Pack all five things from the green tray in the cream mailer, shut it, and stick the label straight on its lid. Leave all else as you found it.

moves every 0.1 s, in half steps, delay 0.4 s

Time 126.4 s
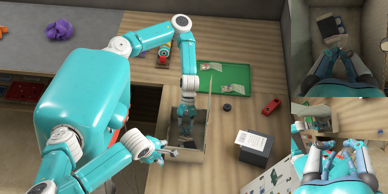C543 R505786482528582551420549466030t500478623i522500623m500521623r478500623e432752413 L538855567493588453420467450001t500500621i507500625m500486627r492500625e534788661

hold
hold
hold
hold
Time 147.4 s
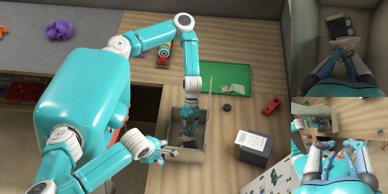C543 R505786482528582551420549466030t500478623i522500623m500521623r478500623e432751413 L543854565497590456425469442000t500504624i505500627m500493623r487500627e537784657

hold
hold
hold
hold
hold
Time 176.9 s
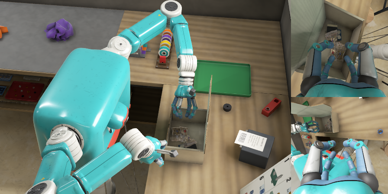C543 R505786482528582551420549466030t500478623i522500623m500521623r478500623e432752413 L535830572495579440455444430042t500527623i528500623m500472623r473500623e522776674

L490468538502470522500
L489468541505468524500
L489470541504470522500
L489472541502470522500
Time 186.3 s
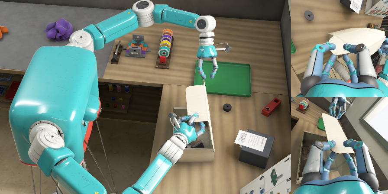C543 R543810539547518586587506451032t500478624i522500623m500523623r478500623e471803437 L562808604506582443562452438030t500522623i522500623m500478623r478500623e495774669

R498498501497500497500
R496490499505502511500m500495499
R494484500514506525500
R492478500521508538500t500504498
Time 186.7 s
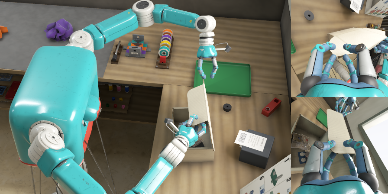C543 R544813539547517586588482456031t500478624i522500623m500522623r478500623e471808439 L562808604506582443562452438030t500522623i522500623m500478623r478500623e495774669

R490476503526510547500e504460491
R492476502530510552500e504454491
R494478502530510552500t500502499e505460496
R496478501530510552500e503468497
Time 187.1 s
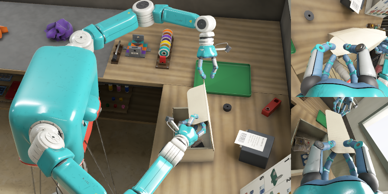C543 R543810539547518586588502452030t500479623i522500623m500522623r478500623e471804438 L562808604507582443562452438030t500522623i522500623m500478623r478500623e495774669

R496480501528510552500t500499500e504468499 Lm500500501
R498482501528510552500
R499482498527510550500m500502501
R494484487525510545500t500499501m500504501
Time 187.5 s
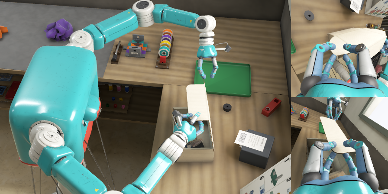C543 R542806539547517586575544450024t500481622i522500623m500519622r478500623e472795436 L562808604507582443562452438030t500522623i522500623m500478623r478500623e495774669

R486484473522508540500t500499501
R477484455513508532500t500499501
R472486448504510528500
R485494456496516537500
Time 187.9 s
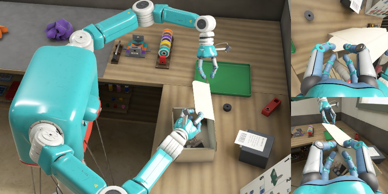C543 R542803538547518586548577458026t500480622i522500623m500519622r478500623e471790435 L562808604506582443562452438030t500522623i522500623m500478624r478500623e495774669

R501502468493522548500
R515506473490524553500
R519508472490526553500
R518508470491526555500
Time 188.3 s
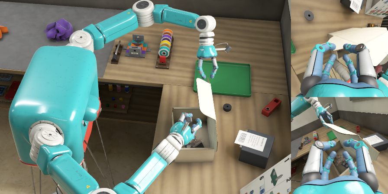C543 R538801528549526583523588459029t500479623i522500623m500521623r478500623e465779429 L562808604506582443562452438030t500522623i522500623m500478624r478500623e495774669

R517506472491526555500
R517504472491524555500e514460533
R516504470491524555500e518468534
R514504471490524553500
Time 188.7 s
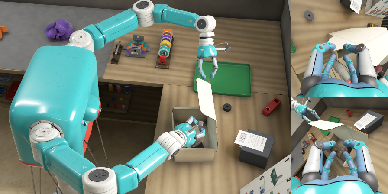C543 R542804522549551571480586452029t500479623i522500623m500521623r478500623e465761434 L562808604507582443562452438030t500522623i522500623m500478624r478500623e495774669

R513506473490524551500
R510508483491520542500
R507508494496514528500
R502506499498506515500
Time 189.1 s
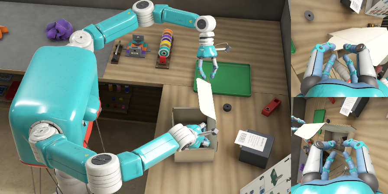C543 R546806515535573559440566455029t500479623i522500623m500521623r478500623e469754441 L562808604507582443562452438030t500522623i522500623m500478624r478500623e495774669

R500500500499502504500
hold
hold
R498498499
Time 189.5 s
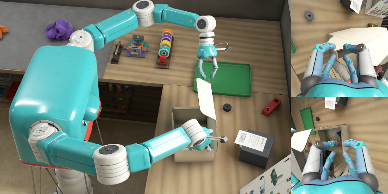C543 R547809512523582553422548460029t500479623i522500623m500521623r478500623e473753447 L562808604506582443562452438030t500522623i522500623m500478624r478500623e495774669

hold
R505502503500498500500 L501498502500498500500
R517510510500492500500 L503500503498492501500
R537510514502486499500 L501500510498484501500
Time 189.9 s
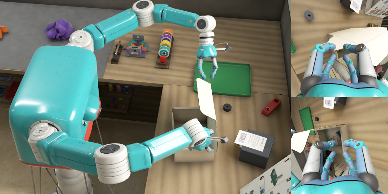C543 R547808513524582552422548460029t500479623i522500623m500521623r478500623e473753447 L562808604506582443562452438030t500522623i522500623m500478624r478500623e495774669

R560504512504482499500 L493496519498478499500
R558512514504484499500 L491502511496478499500
R539530526502490501500 L495524489496484501500
R523544535501498502500 L502542470499490502500
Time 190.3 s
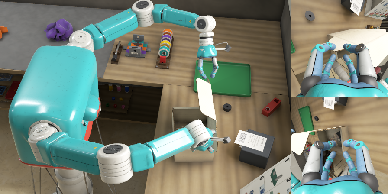C543 R552810514521582554424548456029t500479623i522500623m500521623r478500623e477757451 L563808605510581443566452442030t500522623i522500623m500478624r478500623e494774670

R514548535501504502500 L506548463499492504500
R509542531501506502500 L505542467499494504500
R502530522501504502500 L504530478
R500516515503506503500 L501514487499494502500
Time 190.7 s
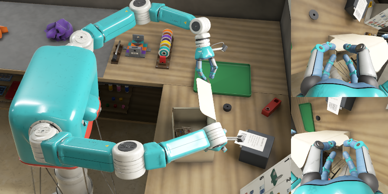C543 R561817519515581557428548451029t500479623i522500623m500521623r478500623e486767461 L562813604516580443573451452030t500522623i522500623m500478624r478500623e493776673

R497504505504512507500 L499504496498488507500
R496498501503520512500 L496498499495480512500
R496494499504526515500 L496496499494474514500
R494496502505530517500 L494496500494470516500
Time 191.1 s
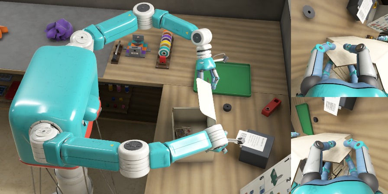C543 R563824524516580557425547454029t500479623i522500623m500521623r478500623e488771465 L564820598517580443576453455030t500522623i522500623m500478624r478500623e495779670

R494496502507532517500 L494496500495468518500
R492496500507532517500 L492496500494468516500
R488498501506532515500e491476492 L489496499493468512500
R485498504505534511500 L485498498493466510500
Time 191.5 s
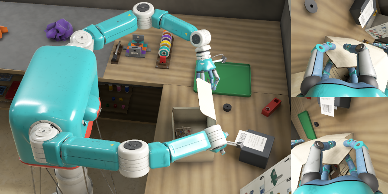C543 R562824525517580557413540470029t500479623i522500623m500521623r478500623e488769464 L563821598518580443587460472030t500522623i522500623m500478624r478500623e494778671

R483498505507536509500i499500500 L482498497494464508500
R481498506506536507500 L481498493494464508500
R483498507506534507500 L483496490492464509500
R484498511509534508500 L485498490492464509500
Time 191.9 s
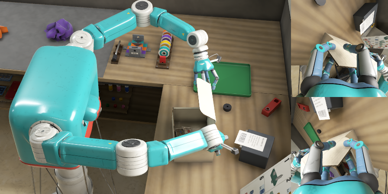C543 R560824525523580556405531495029t500479623i522500623m500521623r478500623e486764462 L561821598524579444595469496030t500522623i522500623m500478624r478500623e492776673

R483498513509536508500i498500499 L485498490491464507500
R483498513508536506500 L484498488491464507500e492476502
R485498515510536505500 L486498487491464505500i498500499
R488498516512536505500i497500499 L488498487488464503500
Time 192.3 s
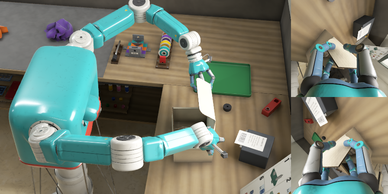C543 R558824526533578552406526521029t500479623i523500624m500521623r479500623e483756461 L559821597534578448594474522030t500522623i523500623m500478624r478500623e490772676

R489498518512534505500 L488498487488464503500
R487498520511534503500 L489498484488464503500i497500499
R489498520511536501500 L491498482490464503500
R492498521511536501500 L490498480490464501500
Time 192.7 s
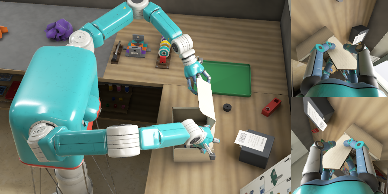C543 R555824528544577547414520547029t500479623i523500623m500521623r479500623e480747467 L556821594544576453586480548030t500522623i523500623m500478624r479500623e489768676

R492498523510536499500i497500500 L493498481489464499500
R494498523508534500500 L494498481489466499500e517504479
R496498522508532498500i497500500 L496496480491466498500i497500500
R497498520508528498500e491490561 L499496482493470498500i497500500
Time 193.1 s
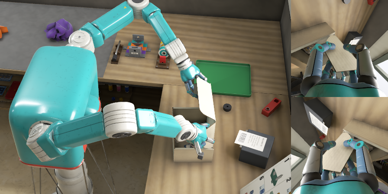C543 R553825531554574541429513569029t500479623i522500623m500521623r478500623e478737480 L554821591554574460571486570030t500522623i523500623m500478624r479500623e490768674

R498498515506522498500e494498537 L500496485493478498500
R499498511504514499500e496500522 L499496490495486497500
Li497500499
hold
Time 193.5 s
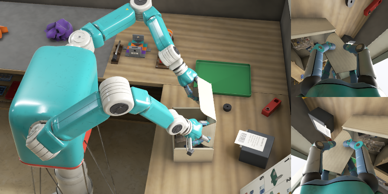C543 R553825535563571531448509585029t500479623i521500623m500521623r478500623e475732497 L554821588563571469552491585030t500522623i522500623m500478624r479500623e493769670

Ri499500499
hold
Rr501500500
Ri499500500
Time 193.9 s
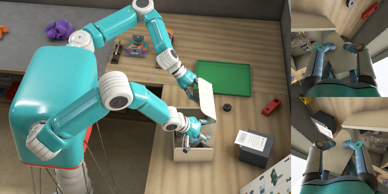C543 R553825536565570528453508588029t500479623i521500623m500521623r478500623e474732500 L554821587566570472546492588030t500522623i522500623m500478624r479500623e494770669

hold
hold
Ri499500500
Ri500500499
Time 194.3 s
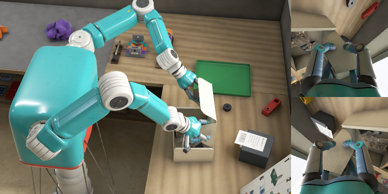C543 R553825536565570528453508588029t500479623i521500623m500521623r478500623e474732500 L554821587566570472546492588030t500522623i522500623m500478624r479500623e494770669

Ri500500499e505502488
Ri501500500e507504479
Re508506477
Re507508475
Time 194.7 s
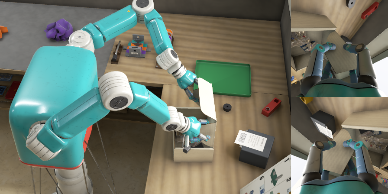C543 R553825536565570528453508588029t500479623i521500623m500521623r478500623e474732500 L554821587566570472546492588030t500522623i522500623m500478624r479500623e495770669

Re507508473
Re509510473
R498496501e510510470 Li498500499
Re511514466
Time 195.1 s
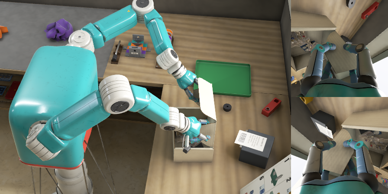C543 R553824536566570528453508588029t500479623i522500623m500521623r479500623e476733495 L554821587566570472546492588030t500522623i521500623m500478624r479500623e495770669

Rr500500499e512518461
Ri499500500e513522459
Re514526454
Re515534450
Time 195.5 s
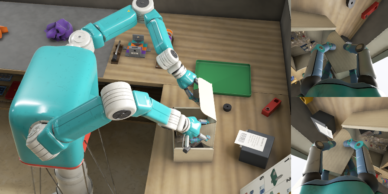C543 R553825536565570528453508588029t500479623i522500623m500521623r479500623e477735489 L554821587566570472546492588030t500522623i521500623m500478624r479500623e495769669

R500496500r500500501e516542446 Li499500499
Re516546446
Rr500500501e516554446 Li499500500
Ri499500500e514558448 Li499500500
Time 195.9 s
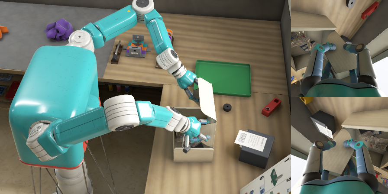C543 R553825536565570528453508588029t500479623i522500623m500521623r479500622e480740480 L554821587566570472546492588030t500522623i521500623m500478624r479500623e495770669

R498496501t500505500i494500500m500495500r505500500e509548460 L498498499502502501500t500495500i496500500m500506499r505500500
R494496502494494500500i495500500e504520486 L494500500507506502500
R492496502488490501500t500505500i494500500r501500500 L490502501511512503500i496500500r505500500
R491494505487488504500t500505500i493500499m500495500 L488502501514514504500t500495500i496500500m500505500r505500500
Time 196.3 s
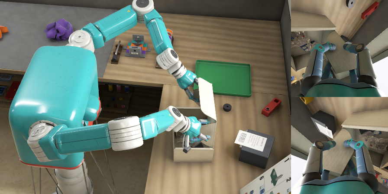C543 R553825536565570528453508588029t500479623i522500623m500521623r478500623e483751468 L554821587566570472546492588030t500522623i521500623m500478624r479500623e495770669

R490494503487488504500t500505500i492500499m500495500 L487500499514514504500t500495500i496500500m500504500r505500500
R490494503487490504500t500505500i496500499m500495500 L489500499514516504500i501500500m500504500r505500500
R488496503487490504500t500505500i498500499m500495500 L489500499514516504500t500495500m500505500r506500500
R489496505487488504500t500505500m500495500 L490502501514514504500t500495500m500505500r506500500
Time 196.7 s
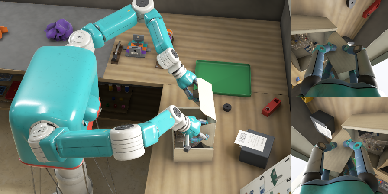C543 R552825536562573527448514584019t500484623i520500624m500517623r481500623e483752467 L553822587562573472553487584019t500517623i518500623m500484623r483500623e494768668

R490496503488490503500t500500499m500495500 L489500499511512503500t500500499m500505500r506500500
Rt500500499m500495500 Lt500501499m500505500r506500499
Rm500494500 L496500499502502501500m500505500r506500499
R499496502m500494500 L498498501m500506499r505500499
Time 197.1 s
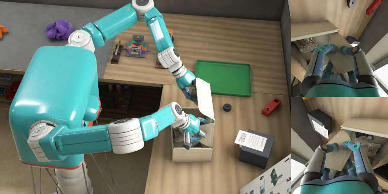C543 R550824536558578524440520578010t500488624i516500624m500511623r480500624e482749470 L550823587557578474562480576010t500512624i518500623m500489623r489500624e495766667

Rt500504498i495500498m500496498r505500498 Lt500496499i497500499m500504498r504500498
Rt500508496i490500496m500493495r510500496 Lt500492496i491500496m500510493r510500493
Rt500512494i485500493m500489491r514500493 Lt500488494i485500493m500515489r516500489
Rt500513493i484500491m500486489r514500493 Lt500488494i486500493m500516489r517500489
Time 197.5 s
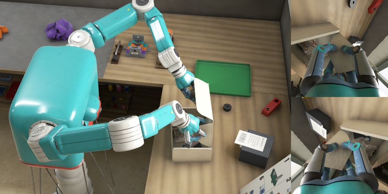C543 R549824536557579523439522576006t500487624i516500624m500506624r480500624e482748471 L550823587555579474565478573009t500515624i518500623m500492624r493500624e495765667

Rm500485490
Ri486500492m500484489r506500497 Li490500495
Ri487500493m500485490
Rt500509495
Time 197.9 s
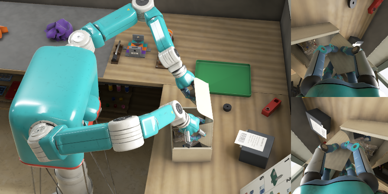C543 R549824536557579523439522576003t500490623i513500622m500506623r490500619e482748471 L550823587555579475565478573004t500511622i513500621m500494622r494500623e495765667

L498498499499500498500
R492500500502498493500 L492502500498502494500
R484508501504496484500 L484510501497506490500
R475516499504496476500 L477518500494508487500
R469522501506496469500i488501494r506501497 L473524500493510483500e492522521
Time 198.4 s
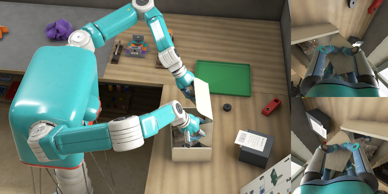C543 R549824536557579523439522576003t500490622i512500622m500507623r490500619e482748471 L550823587555579475565478573004t500511622i513500620m500494622r494500623e495765666

R467526501507494467500i488501494r506501497 L473530500493512481500
R467528501507494465500i488501494m500484490r506501497 L475536499493512481500t500491495i492500496r517500488
R470530503505494465500i488501494r507502497 L477540500493512481500
R474532503503492466500i488502493r507502496e513570486 L479540500494514481500
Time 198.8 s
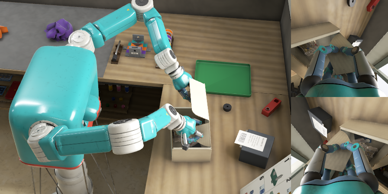C543 R546827536566571525440529575003t500491622i512500622m500507623r490500619e483753466 L547825587561574471566475571004t500511622i512500621m500493623r494500623e493768670

R478530502501490468500i488502493r507502496 L484536503496516487500e487552527
R482528501500488471500i488502493r507502496 L491528507498518492500
R487520498498486480500i488502494r508502496e502540491 L496520507499518498500e481532526
R494514493497486490500i489502494r508503495e495518483 L500514506499514502500e482524524
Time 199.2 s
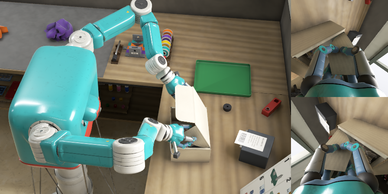C543 R540832536581551530447541574004t500490622i512500622m500507623r490500619e486767460 L542831587569562463566467567005t500511622i512500620m500493623r494500623e491777675

R498510494498490499500i489503495r509503495 L499510504497510505500
Ri489503495m500483489r509503495
Rt500508496i489503495r510503495
Ri489503495r510503494
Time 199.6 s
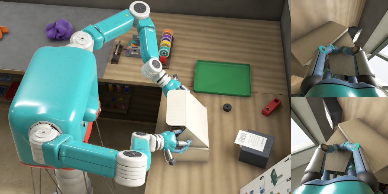C543 R537836536586535536450552569004t500490622i512500621m500508623r489500620e486774458 L541834588570557457569460560006t500513623i513500621m500493623r493500623e488784680

Ri489503495m499482488r510503494 Lt500490495i492501497m499516490r518501489
Ri489504495m499482488r510504494
Ri489504495m499482488r510504494
Ri489504495m499482488r510504494 Li492501496m499516489r519501488
Rt500507496i490504495m499482488r510504493 Li493501497m499516489r519501488
Ri490504495m499482488r510504493 Li493501497m499517489r519501488
Ri490504496m499482488r511504494 Li493502497m499517489r519501488
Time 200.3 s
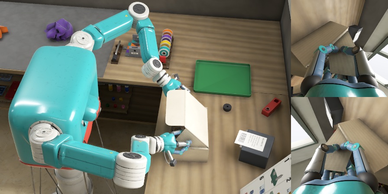C543 R537836536586535538448553567004t500491622i512500621m500508623r489500620e486774457 L541834589570557456570458558006t500513623i513500621m500494623r493500623e488784680

Ri490504496m499482488r511504494 Li493502497m499517489r519502488
Rt500507497i490504496m499482488r511504494 Li493502497m499517489r519502488
Ri490505496m499482488r511504493 Li493502497m499517488r519502488
Rt500506497i490505496m499481488r511505493 Li493502497m499517488r519502488
Ri491505496m499481488r511505493 Li493502497m498517488r519502488
Ri491505496m499481487r511505493 Li493502497m498517488r519502488
Ri491505496m499481487r511505493 Li493502497m498517488r519502488
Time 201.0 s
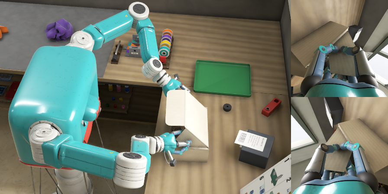C543 R537836536586535538448553567004t500491622i512500621m500508623r489500620e486774457 L541834589570557456570458558006t500513623i513500621m500494623r493500623e488784680

Ri491505496m499481487r511505493 Li493503497m498517488r519502488
Ri491505496m499481487r511505493 Li493503497m498517488r519502487
Ri491505496m498481487r511505493 Li494503497m498517488r519502487
Ri491505496m498481487r511505493 Li494503497m498517488r519502487
Ri491505496m498481487r511505493 Li494503497m498517488r519503487
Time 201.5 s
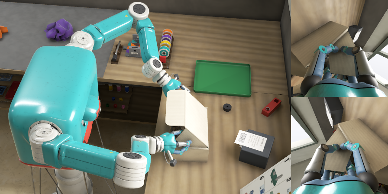C543 R537836536586535538448553567004t500491622i512500621m500508623r489500620e486774457 L541834589570557456570458558006t500513623i513500621m500494623r493500623e488784680

Ri491505496m498481487r511505493 Li494503497m498517488r519503487
Ri491505496m498481487r511505493 Li494503497m498517488r519503487
Ri491505496m498481486r511505493 Li494503498m498517488r519503488
Ri491505496m498481486r511505493 Li494503498m498517488r519503487
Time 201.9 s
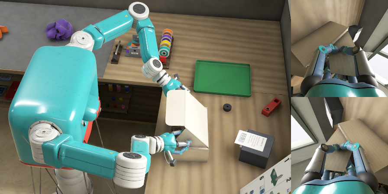C543 R537836536586535538448553567004t500491622i512500621m500508623r489500620e486774457 L541834589570556456570458558006t500513623i513500621m500494623r494500623e488784680

Ri491505496m498481486r511505493 Li494503498m498517488r519503487
Ri491505497m498481487r511505493 Li494503498m498517488r519503487
Ri491505497m498480487r511505493 Li494503498m498517488r519503487
Rt499505498i492505497m498480487r511505493 Li495503498m498517488r519503487
Ri492505497m498480487r511505493 Li495504498m498517488r519503487
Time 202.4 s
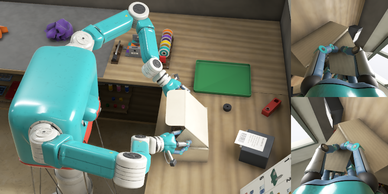C543 R537836536586535538448553567004t500491622i512500621m500508623r489500620e486774457 L541834589570556456570458558006t500513623i513500621m500494623r494500623e488784680

Ri492505496m498480486r511505493 Li495504498m498517488r519503487
Rt499505497i492505496m498480486r511505493 Li495504498m498517488r519503487
Rt499505497i492505496m498480486r511505493 Li495504498m498517487r519503487
Ri492505497m498480486r511505493 Li495504498m498517487r519503487
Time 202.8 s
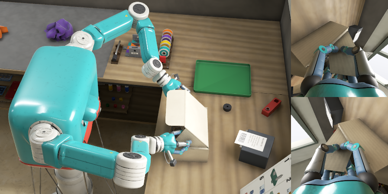C543 R537836536586535538448553567004t500491622i512500622m500508623r489500620e486774457 L541835589570556456570458558006t500513623i513500621m500494623r494500623e488784680

Rt499505498i492505497m498480486r511505493 Li495504499m498517488r519503487
Rt499505498i492505497m498480486r511505493 Li495504498m498517488r519503487
Rt499505498i492505497m498480486r511505493 Li495504498m498517488r519504487
Rt499505498i492505497m498480486r511505493 Li495504498m498517488r520504487
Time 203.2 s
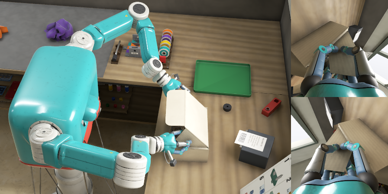C543 R537836536586535538448553567004t500490622i512500621m500508623r489500620e486774457 L541834589570556456570459558006t500513623i513500621m500494623r494500623e488784680

Rt499505498i492505497m497480486r511505493 Lt499491496i495504499m498517488r520504487
Rt499505498i492505497m497480486r511505493 Li495504499m498517488r520504487
Rt499505498i492505497m497480486r511505493 Lt499491496i495504499m498517488r520504487
Rt499505498i492505497m497480486r511505493 Li495504499m498517488r520504487
